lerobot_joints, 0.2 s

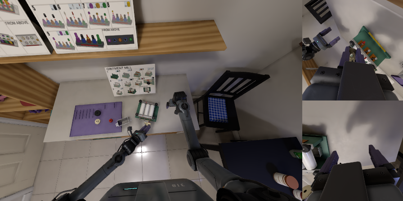R joints 6 -1 -5 86 -1 -92 6, 469 -208 120, 0 0 -100, 0 -100 0, 94. L joints -20 30 -46 108 6 -14 -124, 309 20 142, 64 -58 -51, 17 75 -64, 21. Torso joints 636. Base. Camera 216 -3 943, 36 -2 -93, -6 -100 0
{"right_j1.pos": 6.2, "right_j2.pos": -0.5, "right_j3.pos": -5.0, "right_j4.pos": 86.1, "right_j5.pos": -0.7, "right_j6.pos": -92.4, "right_j7.pos": 5.7, "right_grip.pos": 100, "left_j1.pos": -19.9, "left_j2.pos": 29.7, "left_j3.pos": -45.6, "left_j4.pos": 107.6, "left_j5.pos": 6.4, "left_j6.pos": -14.0, "left_j7.pos": -124.2, "left_grip.pos": 22, "t1.pos": 635.8, "forward.pos": 0.0, "left.pos": 0.0, "turn_left.pos": 0.0}

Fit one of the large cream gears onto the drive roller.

{"right_j1.pos": 6.2, "right_j2.pos": -0.6, "right_j3.pos": -4.9, "right_j4.pos": 86.1, "right_j5.pos": -0.7, "right_j6.pos": -92.4, "right_j7.pos": 5.7, "right_grip.pos": 100, "left_j1.pos": -18.4, "left_j2.pos": 28.9, "left_j3.pos": -46.4, "left_j4.pos": 103.5, "left_j5.pos": 5.4, "left_j6.pos": -10.4, "left_j7.pos": -124.7, "left_grip.pos": 0, "t1.pos": 635.8, "forward.pos": -0.2, "left.pos": 0.1, "turn_left.pos": 0.0}
